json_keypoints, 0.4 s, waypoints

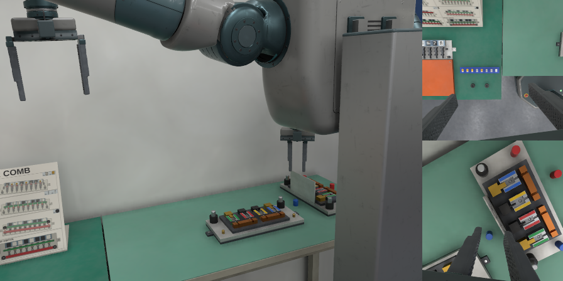R 505 -319 141, 0 0 -100, -69 -72 0, 40. L 400 528 535, 0 0 -100, 0 -100 0, 128. Base. Camera -500 593 608, 86 -45 -25, -48 -88 -5
{"right": {"points": [504.6, -318.8, 261.1, 525.5, -297.0, 141.2, 484.0, -340.5, 141.1]}, "left": {"points": [400.7, 528.7, 654.6, 400.5, 454.4, 534.8, 400.5, 602.4, 534.4]}, "base": [0.0, 0.0, 0.000]}

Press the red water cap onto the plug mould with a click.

{"right": {"points": [506.7, -469.7, 244.5, 527.6, -448.3, 124.5, 486.0, -491.7, 124.6]}, "left": {"points": [400.7, 528.1, 654.8, 400.5, 453.9, 534.9, 400.4, 601.9, 534.7]}, "base": [0.0, 0.1, 0.000]}
